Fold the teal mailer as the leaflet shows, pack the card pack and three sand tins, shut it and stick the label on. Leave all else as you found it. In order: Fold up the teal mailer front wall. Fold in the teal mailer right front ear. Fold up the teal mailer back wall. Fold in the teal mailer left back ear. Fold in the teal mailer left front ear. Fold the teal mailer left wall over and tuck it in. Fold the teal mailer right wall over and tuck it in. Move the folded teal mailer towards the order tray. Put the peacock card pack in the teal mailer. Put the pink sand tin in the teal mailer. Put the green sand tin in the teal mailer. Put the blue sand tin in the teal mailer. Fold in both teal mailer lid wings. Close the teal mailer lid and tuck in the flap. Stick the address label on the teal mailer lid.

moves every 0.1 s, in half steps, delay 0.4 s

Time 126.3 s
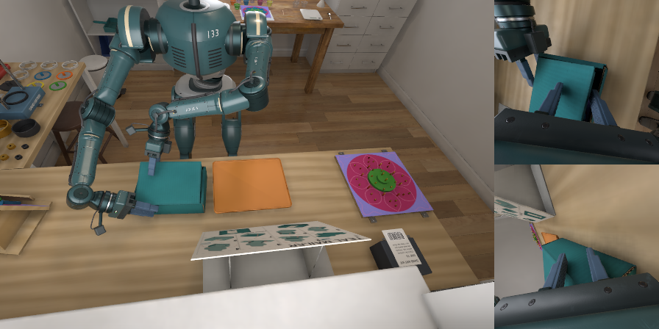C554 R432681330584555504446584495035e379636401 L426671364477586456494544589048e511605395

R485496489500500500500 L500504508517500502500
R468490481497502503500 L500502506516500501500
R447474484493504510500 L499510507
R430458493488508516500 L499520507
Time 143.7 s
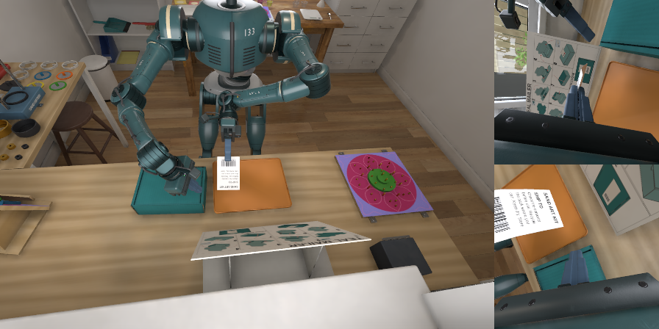C554 R466661341543590505487511401000e405622403 L490651363504542409498591542000e554596403

R500500500 B500465500
B500467500
B500469500
B500471500
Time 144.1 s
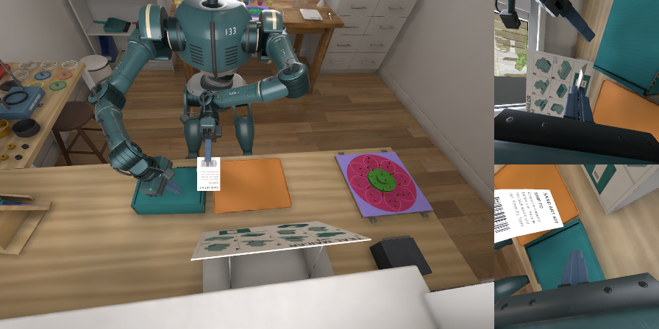C554 R450662340543590505487511401000e389622402 L474651362504542409498591542000e538596402

B500473500
B500475499
B500478499
B500480500
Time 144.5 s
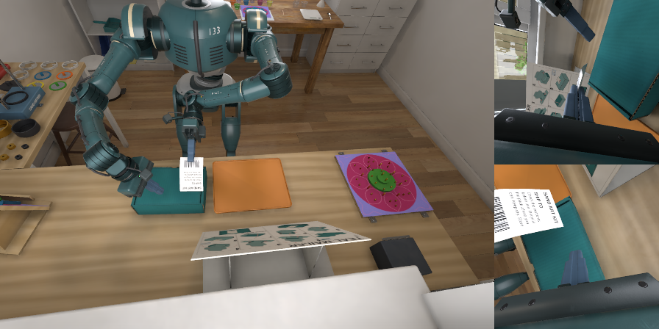C554 R436661339543590505487511401000e375622401 L460651361504542409498591542000e525596401

B500483500
B500485500
B500488500
B500491500
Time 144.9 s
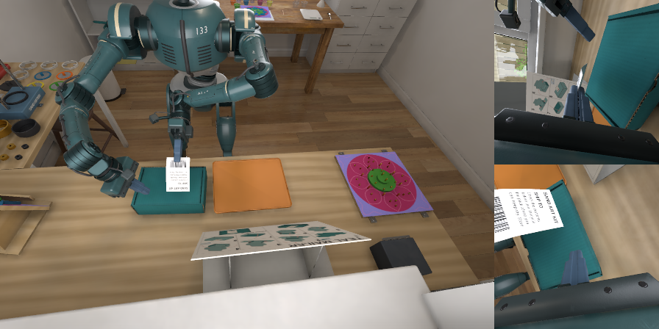C554 R426662338543590505487511401000e366622400 L450651361504542409498591542000e515596400

B500494500
B500496500
hold
hold
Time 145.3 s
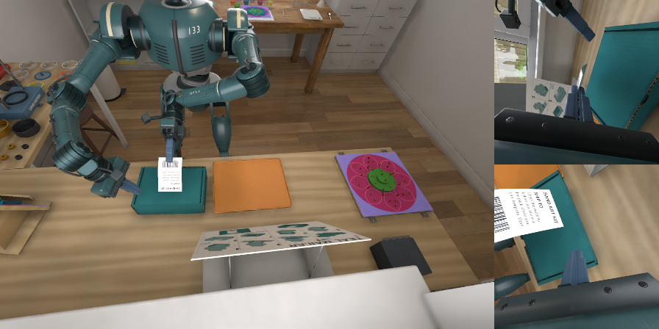C554 R421662338543590505487511401000e360622400 L445651360504542409498591542000e510596400

hold
R503500500 L487514491500498500500
R504502498 L475526483501496499500
R504502498 L471532481
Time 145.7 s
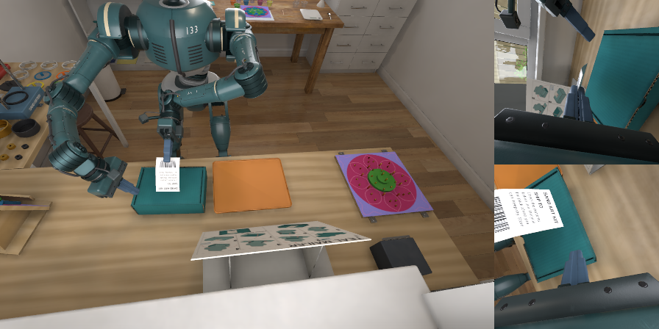C554 R420662338543590505487511401000e359622400 L444651360504542409498591542000e509596400

R504502498 L475528485501498499500
R506502500 L483526495500498500500
R507502498 L489524503
R508502500 L493524513
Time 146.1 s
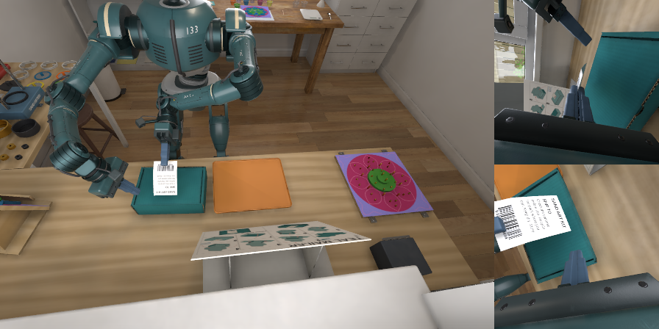C554 R421662338543590505487511402000e360622400 L440655357506542410498591542000e504600399

R511502500 L498522517
R513504501 L499522518
R514506499 L499520516
R516506501 L499520513
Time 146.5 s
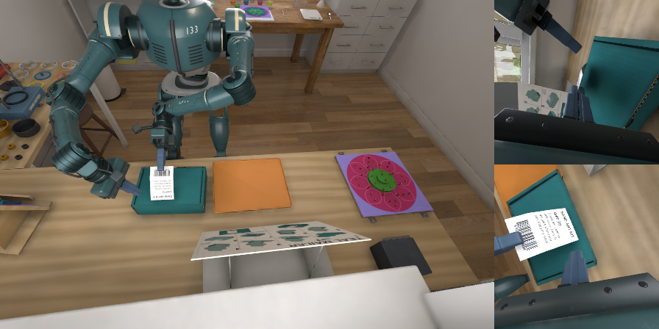C554 R422662338543590505487511401000e361622400 L437661358507542410498591542000e500604399

R523506502 L499522510e489506500
R548514507 L499522510e489506500
R573522510 L500522508e490512502
R568524511 L500524508e494520503
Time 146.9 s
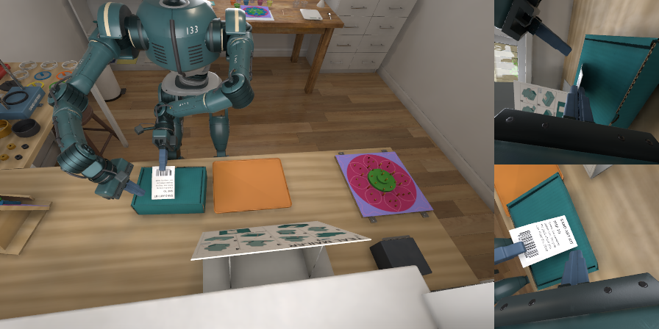C554 R425663338543590505487511401000e363623399 L437665361507542410498591542000e499607399

R546522507 L500524506
R523526505 L499522507
R511530502 L499520504
R504530501 L500514503
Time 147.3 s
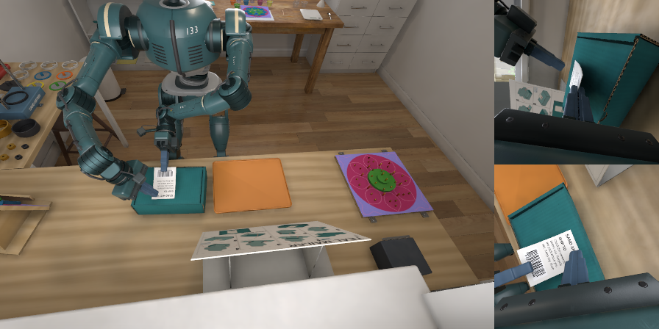C554 R438667339543590505487512401000e370624398 L437670363507542409498591542000e497609400

R501524501
R500518503
hold
hold
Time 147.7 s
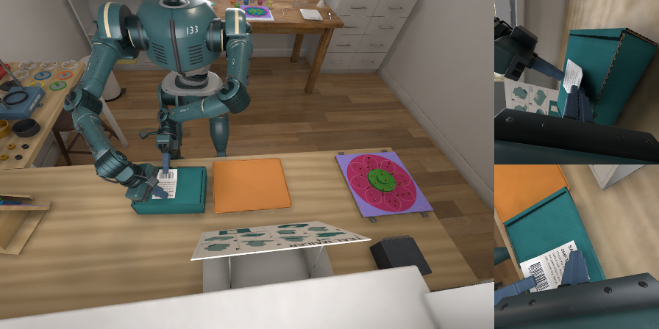C554 R441672340543590505487512402000e373627398 L437674364507542409498591542000e496613400

L499500501501500499513
hold
R500516503
hold
L499504513
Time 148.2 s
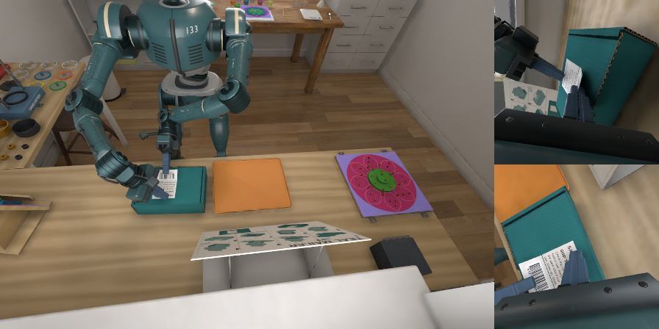C554 R441672340543590504487511401000e373627398 L437674364507542409498591542002e496613400

R499514501 L498504526501502501500
L497502538501504501500
R499512501 L499502540503504503500
L499504545504504501500
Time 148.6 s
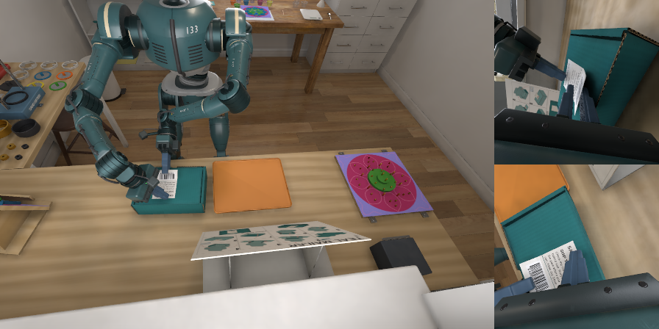C554 R441672340543590504487511401000e373627398 L437673364507541409498591541012e496612400

R499510501 L499506554e487508502
L504518552501506501500
R499510499 L511538538505516507500
R498510496 L518554522509522508500
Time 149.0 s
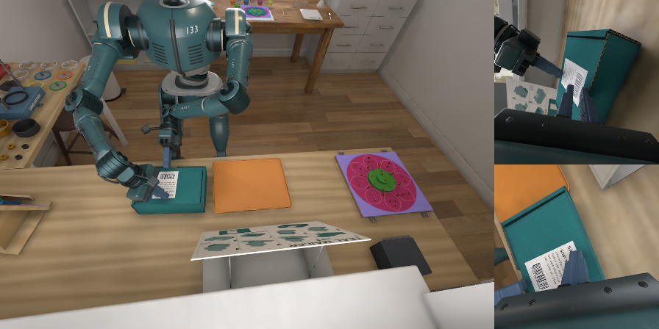C554 R441672340543590504487511401000e373627398 L437673372504542409498591541012e496614400

R498508496 L520540494505520510500
R499508501 L512528484503514508500
R498508511 L508512480502508504500
R497508527 L503504481e516498501
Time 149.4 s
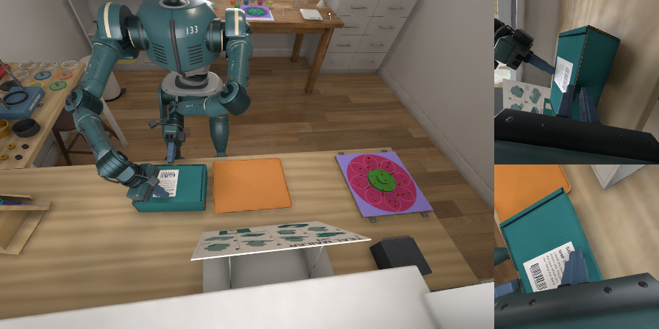C554 R441672341543590505487512402000e373627398 L439679379494542410498591542013e499616401

R497508538 Le509504502
R498508544
R498508547
R499508548 L501504493
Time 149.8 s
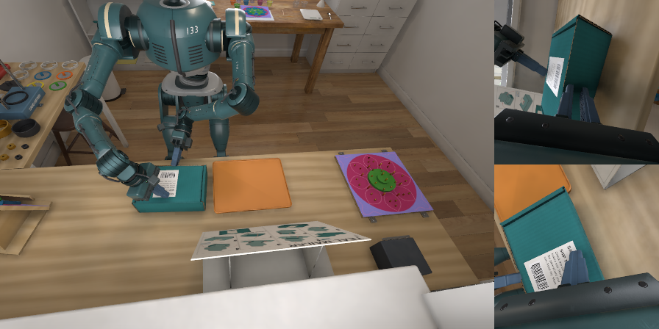C554 R441672342543590504487511401000e370628399 L440682377486543411498590543013e504615401

R499508548
R498508547
R498508547
R499508548e475506512
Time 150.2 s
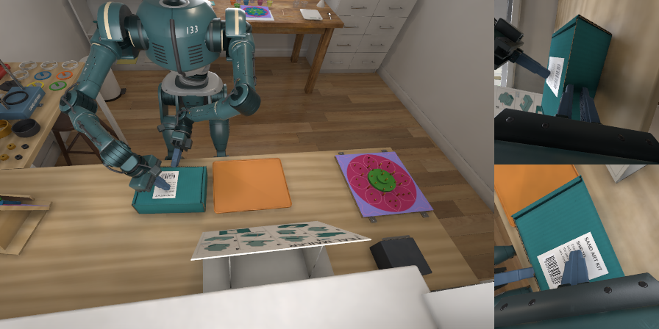C554 R440672351543590503487510401000e364631402 L440682376486543411498590543013e505616401

R499508548
R499502540
R498494523
R500488506
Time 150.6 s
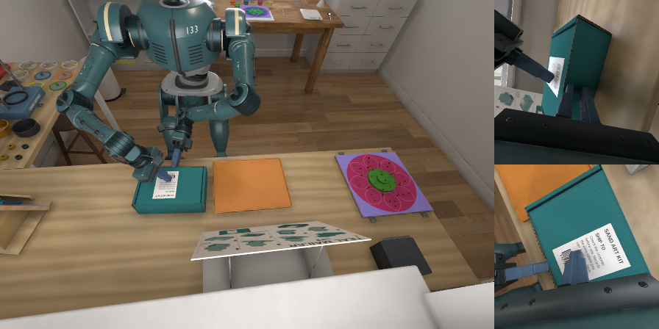C554 R440673360543590503487510401000e358633405 L440682376486543411498590543013e505616401

hold
hold
hold
R480460498500500500540 L523482513510500501540
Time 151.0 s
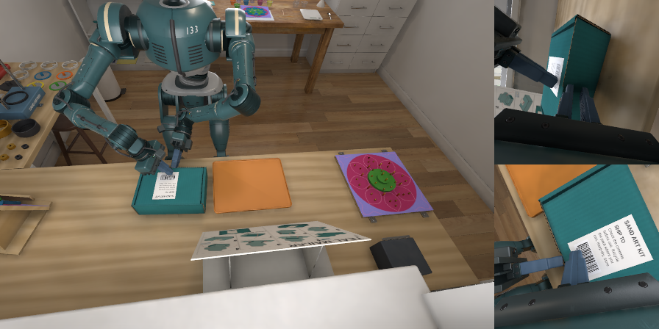C554 R440672365543590504487511402000e356633406 L440682376486543411498590543013e505616401

R457424499500500500540 L548464525518500501540
R434420501500500500540 L560456520528500502540
R415442506501500501540 L558460508535500500534e585426514
R400456508501500499540e462484514 L557464501537498501500e584422521
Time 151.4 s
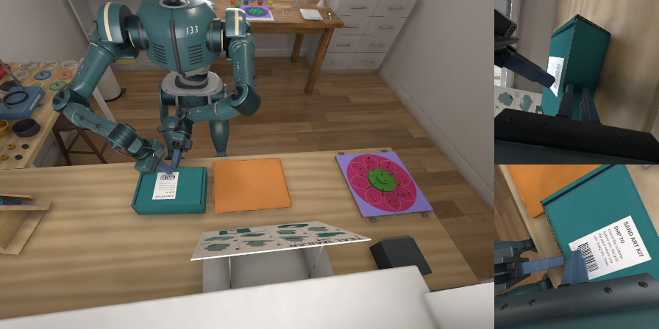C554 R438669365543590505487512402002e355632406 L442681377486545412498589546017e507614401

R394464511e425474543 L551468501535498503500
R393470513 L547472500534496504500
R397470511500500500500 L545474498533492506500
R435482508 L545476495534488510500
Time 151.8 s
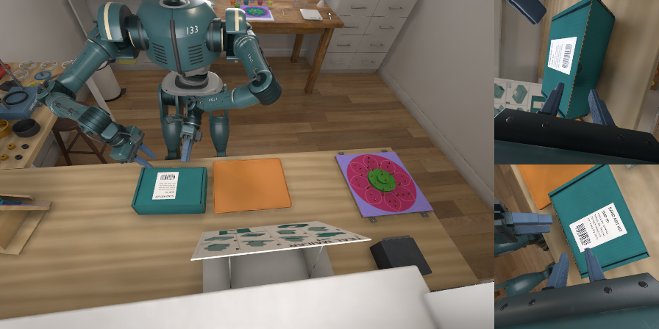C554 R422654366543590505487512402038e343626410 L454672379486564425497576565053e525600403

L545478493537484513500
R500500500 L542480490536480514500
L536482490534480513500
L534484493532482513500
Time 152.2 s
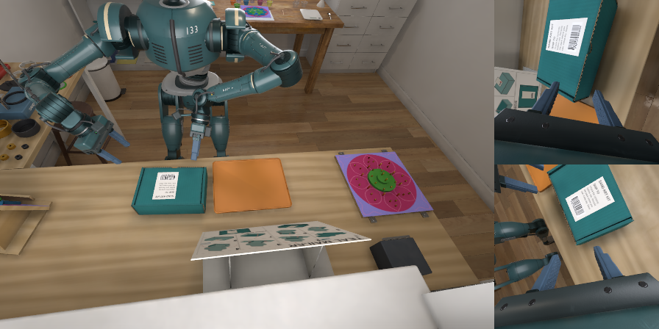C554 R402649368543590505487511402060e330621419 L464667379486580442490557581060e539589411

L534484493532482513500
L534482493532480513500
L532482492532480513500
L534482493533482511500
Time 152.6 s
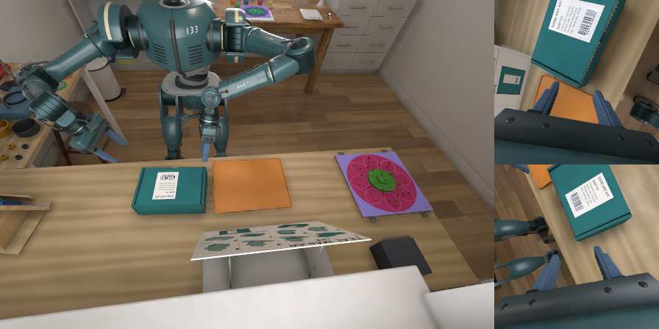C554 R402649368543590505487512402060e330621419 L472663377484591462473533590060e547584418

L531484493530484512500e515500514
L517488496519490506500
L507496498
hold
